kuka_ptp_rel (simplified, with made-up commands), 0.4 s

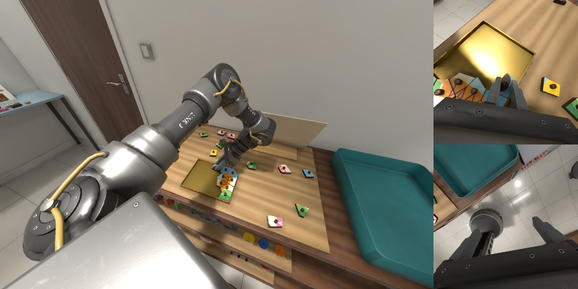R joints -17 138 27 111 -73 43 137, 421 -426 321, 0 0 -100, 0 -100 0, 110. L joints 107 12 -147 86 -78 31 99, 480 359 47, -41 46 -79, 75 67 0, 21. Torso joints 661. Base. Head 41 39. Camera 115 55 567, 59 50 -64, 65 -76 0

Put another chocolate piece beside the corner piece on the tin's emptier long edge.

R: PTP_REL {A1 0.18, A2 -0.05, A3 0.05, A4 0.21, A5 -0.04, A6 0.00, A7 0.15}
L: PTP_REL {A1 2.56, A2 2.39, A3 1.62, A4 3.43, A5 0.88, A6 -1.52, A7 0.86}
L: GRIP(23.7)
